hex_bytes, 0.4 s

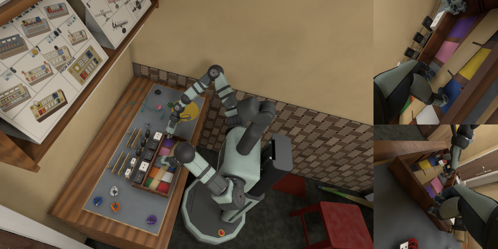R 13 1181 754, -16 99 3, -29 -1 -96, 2, tips 12 30 104, 19 45 105, 6 45 105, -9 36 47. L 2 1211 566, -1 100 0, 89 1 -46, 22, tips 14 -15 91, 14 -63 91, 5 -37 58, -8 -34 52. Base. Camera 1224, 8 81 58, 99 -10 0

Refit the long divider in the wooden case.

800800800800800800FFF800800800800800800800800800800800800802801795800800800E898027ED7FF8058227F48008008008007F37E9800800800
